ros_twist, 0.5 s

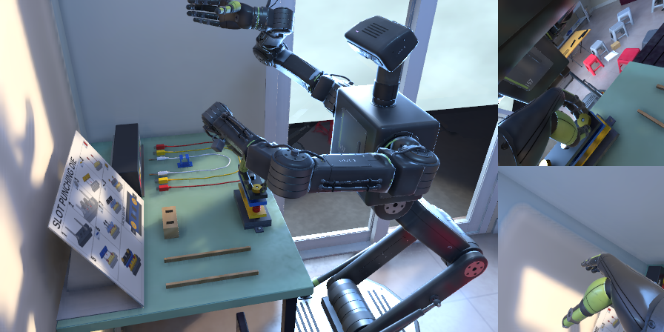R 469 -206 564, 85 51 17, 51 -86 2, 96, tips 15 -12 123, 21 106 124, 4 106 125, -13 107 122, -28 104 102. L 375 22 132, -1 0 -100, 95 -32 -1, 18, tips 16 -30 124, 26 -63 126, 4 -62 125, -10 -43 56, -22 -42 51. Camera 608 1001 815, -18 -83 -52, -98 21 0

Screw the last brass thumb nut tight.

right_twist: {linear: {x: 0.001, y: 0.000, z: 0.000}, angular: {x: 0.00, y: 0.00, z: 0.00}}
right_gripper: {position: 0.096}
right_thumb: {thumb_x: 0.000, thumb_y: 0.000, thumb_z: 0.000}
right_index: {index_x: 0.000, index_y: 0.000, index_z: 0.000}
right_middle: {middle_x: 0.000, middle_y: 0.000, middle_z: 0.000}
right_ring: {ring_x: 0.000, ring_y: 0.000, ring_z: 0.000}
right_little: {little_x: 0.000, little_y: 0.000, little_z: 0.000}
left_twist: {linear: {x: 0.001, y: 0.000, z: 0.005}, angular: {x: 0.00, y: 0.00, z: 0.00}}
left_gripper: {position: 0.041}
left_thumb: {thumb_x: 0.002, thumb_y: 0.069, thumb_z: 0.017}
left_index: {index_x: 0.006, index_y: -0.053, index_z: 0.009}
left_middle: {middle_x: 0.001, middle_y: -0.052, middle_z: 0.011}
left_ring: {ring_x: 0.000, ring_y: 0.002, ring_z: 0.008}
left_little: {little_x: -0.001, little_y: 0.001, little_z: 0.003}
